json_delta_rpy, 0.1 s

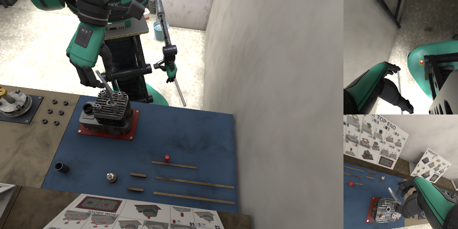R 455 -76 1129, -6 10 -99, 67 -74 -12, 24, tips 15 27 124, 24 66 126, 7 66 125, -10 40 66, -21 39 60. L 73 212 636, -60 -27 -76, -63 -43 65, 96, tips 15 12 123, 21 -106 124, 4 -106 125, -13 -107 122, -28 -104 102. Base. Camera 811 -29 1522, -44 20 -87, 31 95 6

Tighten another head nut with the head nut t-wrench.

{"right": {"position": {"x": -0.9, "y": -0.6, "z": 0.0}, "rotation": {"roll": -0.2, "pitch": 0.5, "yaw": -4.5}}}
